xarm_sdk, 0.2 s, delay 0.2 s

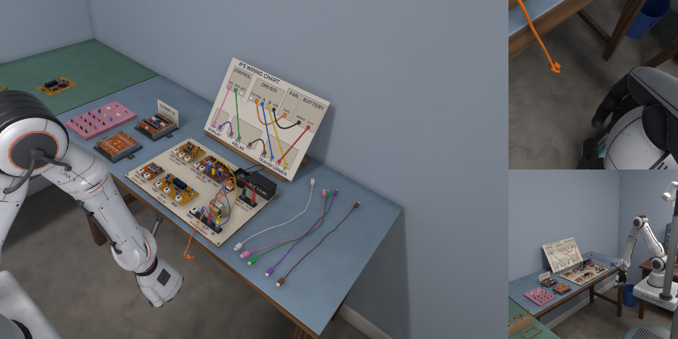R 466 11 710, 2 57 -82, 34 -78 -53, 8, tips 25 45 155, 25 88 157, 9 62 105, -14 57 94, -30 55 85. Base. Camera 133 -521 1719, 62 42 -66, 63 -77 11
arm.set_servo_cartesian([465.9, 10.8, 710.1, -147.0, -12.1, 15.8])
arm.set_gripper_position(51)
arm.move_thumb(24.7, 45.4, 154.8)
arm.move_index(24.9, 88.0, 156.9)
arm.move_middle(9.2, 61.8, 105.2)
arm.move_ring(-13.8, 56.9, 93.8)
arm.move_little(-30.3, 55.5, 84.9)
base.move(0.0, 0.0, 0.0)

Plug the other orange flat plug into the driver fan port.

arm.set_servo_cartesian([476.7, 7.0, 709.7, -134.8, -11.4, 0.6])
arm.set_gripper_position(54)
arm.move_thumb(24.5, 45.7, 154.8)
arm.move_index(24.8, 87.9, 156.6)
arm.move_middle(9.1, 61.9, 104.9)
arm.move_little(-29.5, 55.6, 84.3)
base.move(-0.2, 0.0, 0.0)
